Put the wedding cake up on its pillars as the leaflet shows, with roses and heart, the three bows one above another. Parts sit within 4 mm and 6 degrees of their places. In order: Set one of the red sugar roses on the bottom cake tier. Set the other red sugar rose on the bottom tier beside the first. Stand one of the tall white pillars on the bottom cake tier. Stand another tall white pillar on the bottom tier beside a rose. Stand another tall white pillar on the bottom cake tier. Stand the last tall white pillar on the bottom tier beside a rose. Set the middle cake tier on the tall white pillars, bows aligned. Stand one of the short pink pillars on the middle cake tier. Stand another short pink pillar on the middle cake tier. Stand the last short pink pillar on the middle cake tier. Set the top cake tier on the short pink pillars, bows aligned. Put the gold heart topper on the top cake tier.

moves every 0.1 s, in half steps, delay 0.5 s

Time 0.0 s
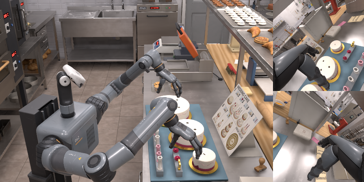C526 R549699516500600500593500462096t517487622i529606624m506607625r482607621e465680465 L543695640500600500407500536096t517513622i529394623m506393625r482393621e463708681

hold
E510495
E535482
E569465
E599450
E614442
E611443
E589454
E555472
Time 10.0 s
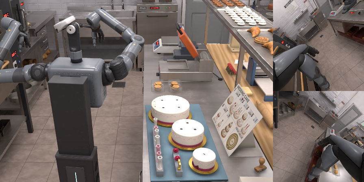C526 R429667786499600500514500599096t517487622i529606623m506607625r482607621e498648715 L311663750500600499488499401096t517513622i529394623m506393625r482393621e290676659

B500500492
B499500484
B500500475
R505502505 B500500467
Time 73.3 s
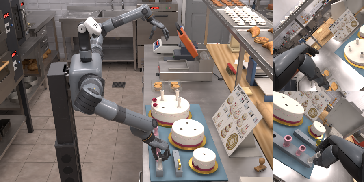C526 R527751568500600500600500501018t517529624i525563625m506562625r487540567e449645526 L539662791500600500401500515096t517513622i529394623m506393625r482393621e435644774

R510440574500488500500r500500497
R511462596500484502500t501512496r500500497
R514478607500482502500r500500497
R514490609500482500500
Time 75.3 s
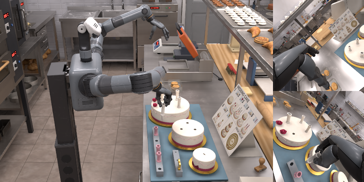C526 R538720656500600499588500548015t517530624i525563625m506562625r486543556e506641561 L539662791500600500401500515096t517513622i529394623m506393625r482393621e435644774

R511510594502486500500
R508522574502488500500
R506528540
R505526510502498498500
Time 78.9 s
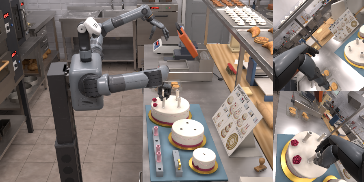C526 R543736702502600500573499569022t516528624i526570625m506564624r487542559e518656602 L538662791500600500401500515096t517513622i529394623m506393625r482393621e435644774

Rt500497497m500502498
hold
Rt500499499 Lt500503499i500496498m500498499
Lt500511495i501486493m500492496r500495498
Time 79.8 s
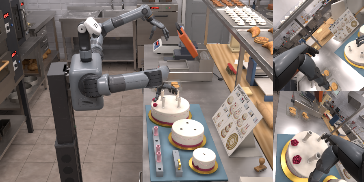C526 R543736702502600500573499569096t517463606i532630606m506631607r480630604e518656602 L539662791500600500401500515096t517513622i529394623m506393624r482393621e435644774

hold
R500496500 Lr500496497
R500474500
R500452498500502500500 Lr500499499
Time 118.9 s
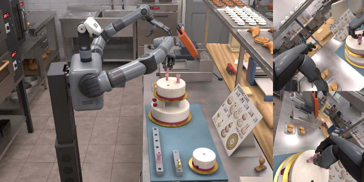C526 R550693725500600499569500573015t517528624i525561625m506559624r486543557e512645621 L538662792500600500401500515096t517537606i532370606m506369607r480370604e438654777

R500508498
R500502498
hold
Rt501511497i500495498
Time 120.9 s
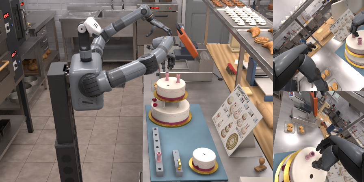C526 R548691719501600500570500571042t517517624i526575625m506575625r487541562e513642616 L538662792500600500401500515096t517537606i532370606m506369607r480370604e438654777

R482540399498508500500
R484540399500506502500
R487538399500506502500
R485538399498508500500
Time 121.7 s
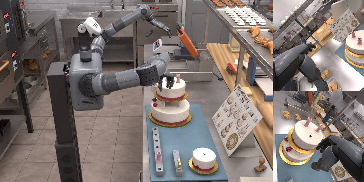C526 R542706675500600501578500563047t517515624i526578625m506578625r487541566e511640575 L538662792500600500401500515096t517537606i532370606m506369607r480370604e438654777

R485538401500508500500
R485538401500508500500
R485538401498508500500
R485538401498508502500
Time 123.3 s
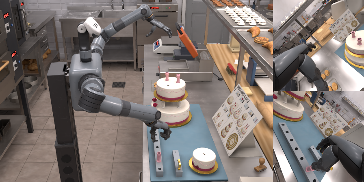C526 R528739589501600500590499543047t517515624i526578625m506578625r487541566e453645527 L538661791500600500401500515096t517537606i532370606m506369607r480370604e438654777

hold
R500500500
hold
hold
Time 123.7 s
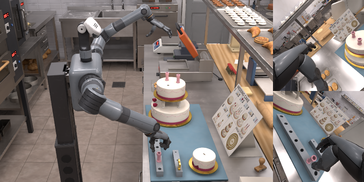C526 R527749583500600501591500542047t517515624i526578625m506578625r487541566e454646527 L539661791500600500401500515096t517537606i532370606m506369607r480370604e438654777

R500508500t500504500i500497500m500497500
R498518500t500506500i500495500m500495500
R498524500m500495500
R500526500t500505500i500495500m500495500
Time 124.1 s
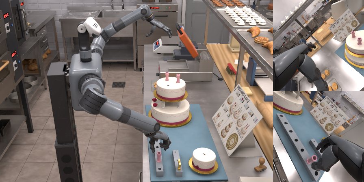C526 R527749584500600500591500542047t517515624i526578625m506578625r487541566e455646527 L538661792500600500401500515096t517537606i532370606m506369607r480370604e438654777

R502522500t500505500i500495500m500495500
R502518500t500505500i500495500m500495500
R500512500t500505500i500495500m500495500
Rt500506500i500495500m500495500
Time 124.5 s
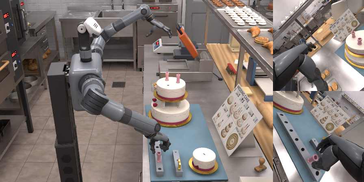C526 R527752584500600500591500542040t517518624i526575625m506575625r487541566e456646527 L538661792500600500401500515096t517537606i532370606m506369607r480370604e438654777

Rt500505500i500495500m500495500
Rt500506500i500495500m500495500
Rt500506500i500495500m500495500
Rt500501500i499495500m500494500
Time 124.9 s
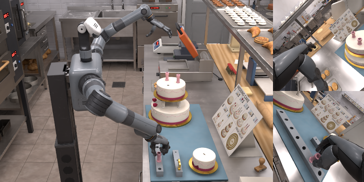C526 R527756584500600500591500542029t517524624i526569625m506569625r487541566e460648527 L539661791500600500401500515096t517537606i532370606m506369607r480370604e438654777

R500496500t500505498i500498499m500498499
R500476500t501510497i500497499m500497498r500500498
R500452500t501516495i500496498m500496497r500500497
R498436502i500494498m500494497
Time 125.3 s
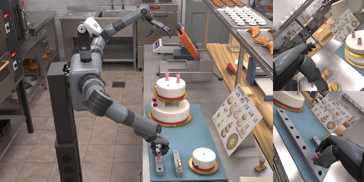C526 R527757584500600500591500542018t517529624i525564625m506564625r487541566e460648527 L538661792500600500401500515096t517537606i532370606m506369607r480370604e438654777

R500430508500502498500t501514496i499493498m500493497r500500497
R504430530500504500500r500500497
R509434556500506500500
R516442577500510500500r500500497
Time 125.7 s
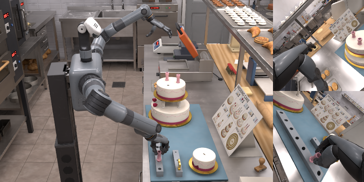C526 R527755584500600500591500542016t517530624i525563625m506562625r487541566e459648527 L539662792500600500401500515096t517537606i532370606m506369607r480370604e438654777

R519450591498512500500
R519454597498512500500e589496517
R519454597500514500500t502513496r500501498e598488529
R517452595500514500500
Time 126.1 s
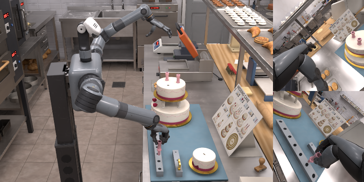C526 R528738588500600500592500540015t517532623i525563625m506563625r487541562e450644527 L538661791500600500401500515096t517537606i532370606m506369607r480370604e438654777

R515454595500512500500
R517454597500512500500r500501498
R519454597500512500500
R519454597500512498500
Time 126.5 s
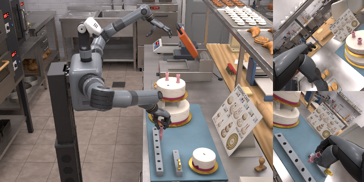C526 R532727608500600500595500532015t517531623i525563625m506563625r487541559e463644529 L539662791500600500401500515096t517537606i532370606m506369607r480370604e438654777

R517454597500514498500e575478588
R517454597500514500500e565476593
R517452597500512500500e555478595
R517454595500512498500e545482596
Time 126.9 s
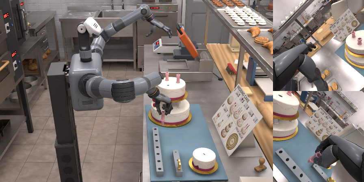C526 R536717629500600500598500522014t517532623i525563625m506563625r487542557e485641539 L538661791500600500401500515096t517537606i532370606m506369607r480370604e438654777

R517454595500512498500e535482598
R517454597502512500500
R517452597502512500500
R517454597500512498500
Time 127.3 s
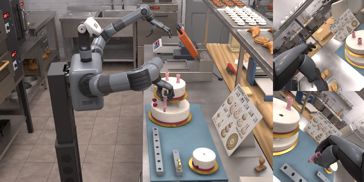C526 R540707650500600500599500512014t517532623i525563625m506563625r486542556e502637558 L539662792500600500401500515096t517537606i532370606m506369607r480370604e438654777

R517454597500512498500
R517456599502512500500
R517464597502514498500
R517482587500512498500
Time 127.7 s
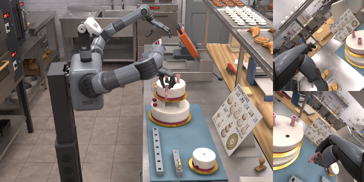C526 R544697671500600500600500503014t517532623i525563625m506563625r486542556e510633579 L538662792500600500401500515096t517537606i532370606m506369607r480370604e438654777

R514500571500508498500
R508514540502506498500
R505520514
R504518498
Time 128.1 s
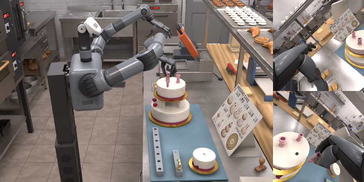C526 R548687692499600500600501493014t517532623i525563625m506563625r486542556e512631602 L538662792500600500401500515096t517537606i532370606m506369607r480370604e438654777

R502512496
hold
R500502500
R500502502
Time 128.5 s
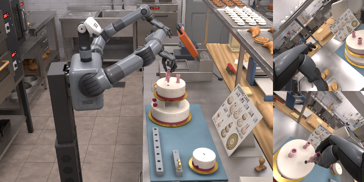C526 R550687705500600499599500487014t517532623i525563625m506563625r486542556e509634620 L538662792500600500401500515096t517537606i532370606m506369607r480370604e438654777

hold
hold
hold
R494506502
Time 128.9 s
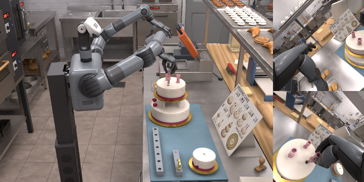C526 R550690705500600500599500487014t517532623i525563625m506563625r486542556e509635620 L539661791500600500401500515096t517537606i532370606m506369607r480370604e438654777

R488512507502500498500
R492512506
R500510500
R502510496
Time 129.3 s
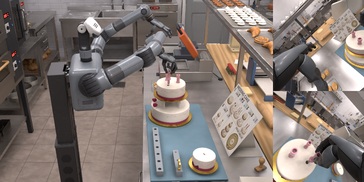C526 R550691705500600500599500487014t517532623i525563625m506563625r486542556e509635620 L538662792500600500401500515096t517537606i532370606m506369607r480370604e438654777

R504510496
R502516498
R498526500
R496534500
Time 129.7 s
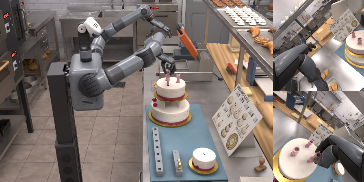C526 R549693706502600501599499487014t517532623i525563625m506563625r486542556e509635621 L538662792500600500401500515096t517537606i532370606m506369607r480370604e438654777

R498536500
R500524500
hold
R500502500
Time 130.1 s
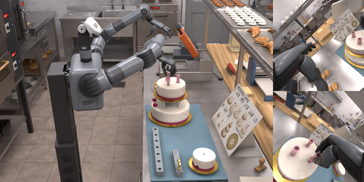C526 R550696706501600501599499487014t517532623i525563625m506563625r486542556e510637621 L539661791500600500401500515096t517537606i532370606m506369607r480370604e438654777

R500502500
hold
hold
Rt501510498i500496499m500494498
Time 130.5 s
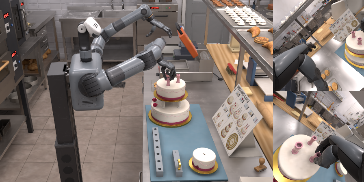C526 R549702706502600501599499487014t517532623i525563625m506562624r486542556e511639621 L538662792500600500401500515096t517537606i532370606m506369607r480370604e438654777

Rt500493502i501510500m500505500r500499505
Rt499467501i504543495m500532499r501501527
Rt498446492i506560486m500553492r498531554
Rt500441482i506554482m500557485r494574549
Rt501459481m500538486r493582525
Rt502479487i501512492
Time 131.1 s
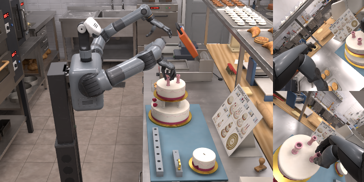C526 R549702706501600501599499487015t517531623i525563625m506562624r486542556e511639621 L538662792500600500401500515096t517537606i532370606m506369607r480370604e438654777

Ri501504497m500509494r498524492
Rt500493493r499512493
Ri500501499r499508495
hold
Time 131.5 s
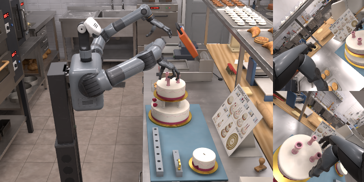C526 R549702706501600501599499487096t515484620i530617615m506610619r486565609e511639621 L538662792500600500401500515096t517537606i532370606m506369607r480370604e438654777

R500486500t500499499
R500462498
R505452482502504502500
R515462453504512506500
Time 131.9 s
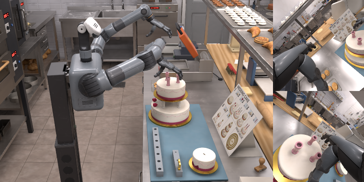C526 R549702706501600501599499487096t517464608i532629607m506630608r480625607e511639621 L538661792500600500401500515096t517537606i532370606m506369607r480370604e438654777

R526486424507518510500 L503502486498496502500
R533518408509522512500 L510506463492490506500
R537540400509524512500 L519510439488482509500
R537544398509524512500 L524514421485474513500
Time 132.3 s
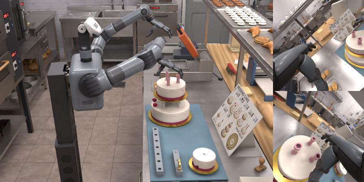C526 R550698706501600501599499487096t517463606i532630606m506631607r480631604e510638621 L539662792500600500401500515096t517537606i532370606m506369607r480370604e438654777

R535544398509524512500 L525516413483472515500
R535542400509526512500 L525516411483472515500
R535542402511526511500 L523516413483470513500
R535542402511524511500 L523518413483470513500
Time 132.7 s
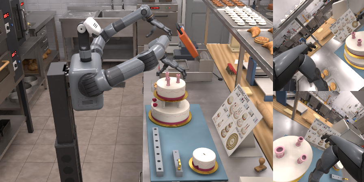C526 R554695692496600506597505475096t517463606i532630606m506631607r480631604e513636608 L539662789498600498401498511096t517537606i532370606m506369607r480370604e439654777

R533544400509524512500 L523518411483470515500
R535542398509524512500 L525516411481470515500
R535542400509524512500 L525516411481470513500
R535542402509524512500 L523518411483470513500
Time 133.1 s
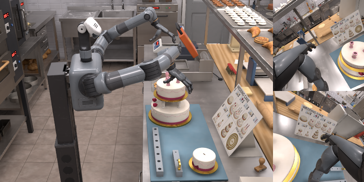C526 R561705670490598514590515458096t517463606i532630606m506631607r480631604e515641590 L544666770489598485401488492096t517537606i532370606m506369607r480370604e445657776

R533544402509526512500 L523518413483470515500
R533542400509526510500 L523518413481470515500
R535542400509524510500 L523518413481472515500
R535544400511524511500 L521518413483472515500
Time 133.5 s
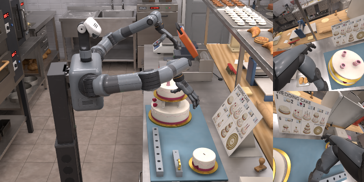C526 R568714649485596524579526444096t517463606i532630606m506631607r480631604e513647574 L549669750484594469407475472096t517537606i532370606m506369607r480370604e454661774

R533544400511524511500 L523518413483470513500e547506473
R533542402509524512500 L523518411483470513500
R533542400509526512500e493524486 L521518411481470515500
R535544402509526510500 L521522413481470515500
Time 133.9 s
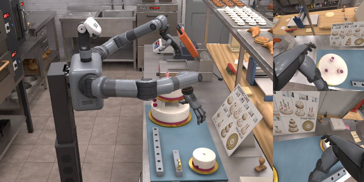C526 R576723628483592534565537433096t517463606i532630606m506631607r480631604e509653562 L554673730483587453419461457096t517537606i532370606m506369607r480370604e466664770

R533548404509524510500 L521528413481470515500
R529558410509522510500 L521538413483470515500
R524568429506518508500 L521546413483470513500
R516576455504512504500 L521554413483470513500
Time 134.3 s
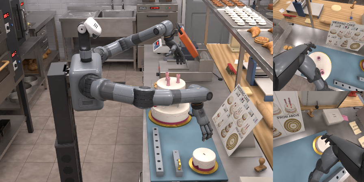C526 R583733606482588544548547426096t517463606i532630606m506631607r480631604e506659556 L559677711486578439434447446096t517537606i532370606m506369607r480370604e476666764

R507570480 L520562417483472513500
R502554494 L518568423483474513500
R500532500 L516576429485476511500
L515584435487478511500
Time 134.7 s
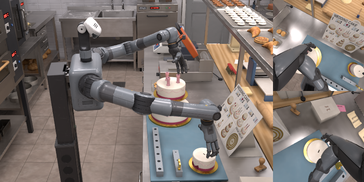C526 R590743585483583553530556422096t517463606i532630606m506631607r480631604e506667556 L564683691493568427454433442096t517537606i532370606m506369607r480370604e485670756

L513586439488478509500
L513590441488480509500
L513590441488480509500e504540466
L513592443488480509500
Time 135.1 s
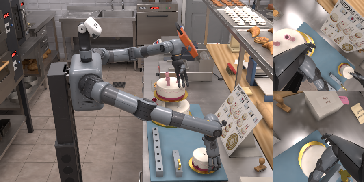C526 R592758579485581556525558422096t517463606i532630606m506631607r480631604e508676560 L569695672503558419474422443096t517537606i532370606m506369607r480370604e491678748

L513590443488480509500
L513592443489480511500
L511584445490482509500
L509576451490484507500
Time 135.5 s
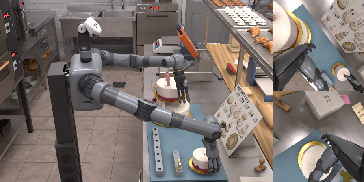C526 R592760579485582556525557422096t517463606i532630606m506631607r480631604e508677560 L573714658512551415489415448096t517537606i532370606m506369607r480370604e493688740

L508558464492486504500
L505538478496490504500
L503520490498494502500
L502510494
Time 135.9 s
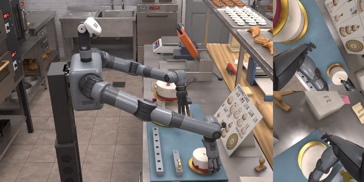C526 R592760579485582555525557422096t517463606i532630606m506631607r480631604e508677560 L576734646521545413502411455096t517537606i532370606m506369607r480370604e494697730

L500506498
L500502498500500500500
L500502498
hold
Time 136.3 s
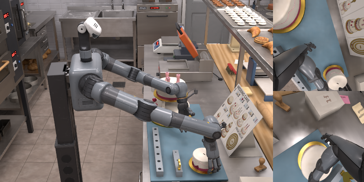C526 R592760579485582555525557422096t517463606i532630606m506631607r480631604e508677560 L578747637527541413510409460096t517537606i532370606m506369607r480370604e494703722

L500500500
hold
hold
R496518500
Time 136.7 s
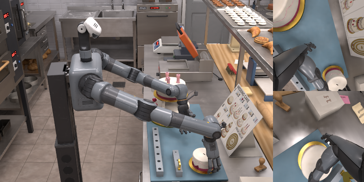C526 R592759579485582555525557422096t517463606i532630606m506631607r480631604e508677560 L578749636528541413511409461096t517537606i532370606m506369607r480370604e494703721

R494536504
R493534510
R493518520
R488508533500504500500
R483502547500506500500
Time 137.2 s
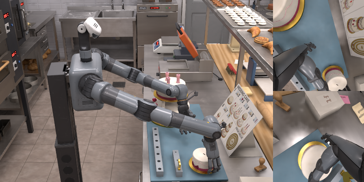C526 R592760579485582555525557422096t517463606i532630606m506631607r480631604e508677560 L578749636528541413511409461096t517537606i532370606m506369607r480370604e494703720

R481500557500506500500m500496503
R481500563502508500500m500495504
R481500563502508502500i500498502m500494505
R483500563502508502500m500493505
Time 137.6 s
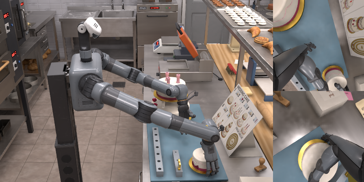C526 R590766582485582555525557422096t517463606i532630606m506633606r480631604e508680562 L578749636528541413511409461096t517537606i532370606m506369607r480370604e494703720

R483500563502508502500m500492505
R485498563502508500500m500491505
R485498563502508500500
R486500565504508500500m500491505
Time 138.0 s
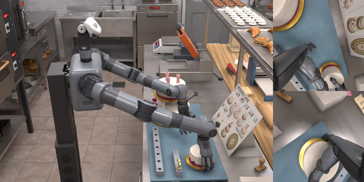C526 R587766592489582555520557420096t517463606i532631605m506635605r479631603e508678561 L578749636528541413511409461096t517537606i532370606m506369607r480370604e494703720

R489500559502508500500
R493498550502506500500m500492504
R492498544504504502500i500501499
R494498532504504502500m500493503
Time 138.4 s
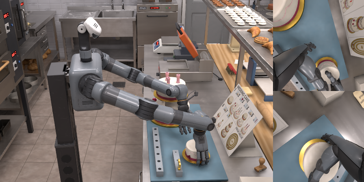C526 R584766604492583556516556419096t517463606i532630607m506634606r479631604e509677563 L578749636528541413511409461096t517537606i532370606m506369607r480370604e494703720

R499496514506502500500
R500494498510500499500
R501490486516500501500
R503488484522500503500m500497501
